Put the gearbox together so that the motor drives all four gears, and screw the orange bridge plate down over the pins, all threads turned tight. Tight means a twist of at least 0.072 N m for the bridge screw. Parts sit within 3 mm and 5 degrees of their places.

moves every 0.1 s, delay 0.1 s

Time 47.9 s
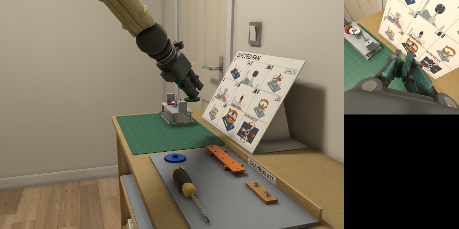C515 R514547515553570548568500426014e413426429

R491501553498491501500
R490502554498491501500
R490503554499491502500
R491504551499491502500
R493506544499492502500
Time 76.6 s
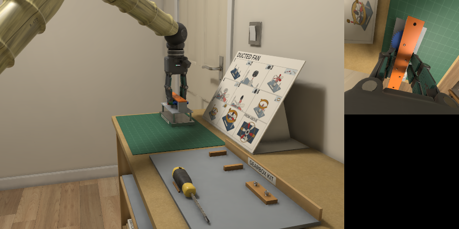C515 R502564567500600499403500474041e431464479

R500492500
R500488500
R500484500
R500485500
R500489500
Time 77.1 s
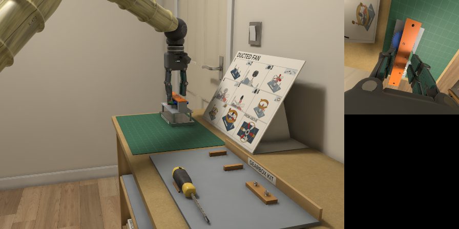C515 R502559567500600499403500474041e431463478

R499494500
hold
hold
R500500500
hold
R501499496501500500487
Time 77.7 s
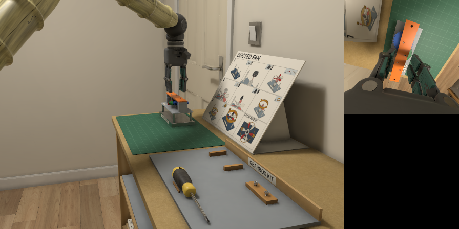C515 R502556567500600499403500474041e430462478

R502496491501500499500
R505492481503500497500
R509489469507500494500
R512486458511500491500
R513486452514500489500e484458451
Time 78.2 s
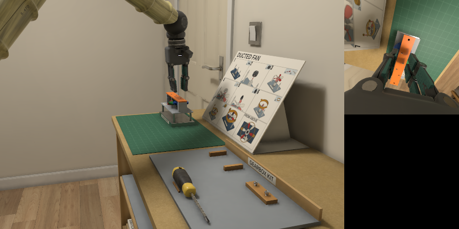C515 R505553557506600507404508474028e429454470

R514488450514500487500
R515491449513500487500
R515493448510500488500
R516495447507501489500
R516498448504501491500
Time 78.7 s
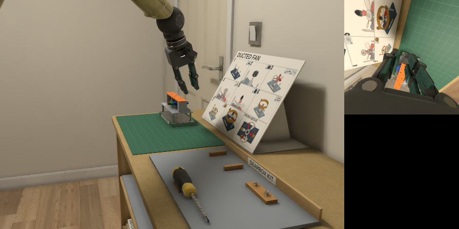C515 R513548529528591530409535479028e422434443

R515500449501501494500
R515502447498501496500
R515504447497501497500
R514505448496501498500
R515506448495502498500e500495484
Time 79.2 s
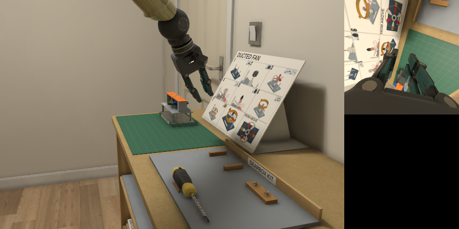C515 R521549501537588530412544481028e422428425

R515506448495502498500e500496485
R515507448495501499500e503497484
R515508448495501500500
R515510447494501501500
R514512448493501504500
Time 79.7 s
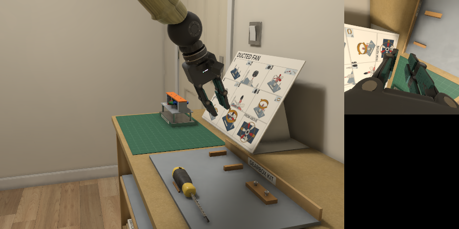C515 R529553472539589522412543479028e425426414

R514513449492501507500
R514515449491501510500
R514518450491501512500
R513519451492501514500
R512520453493501515500e533515485
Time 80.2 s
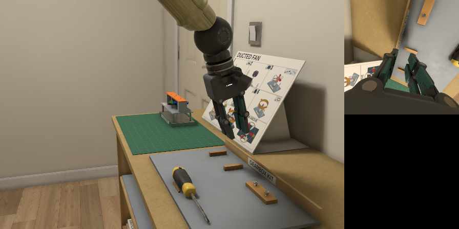C515 R537561445524597508407525475028e435429403

R511520456494500514500e532516487
R510519463495500512500
R508517471497500509500
R506514477498500505500
R503510484499500503500
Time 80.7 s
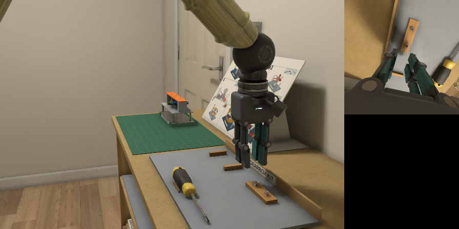C515 R542572424502600501404502474028e451437394

R502506490
R501503495
R500501498
hold
hold
hold
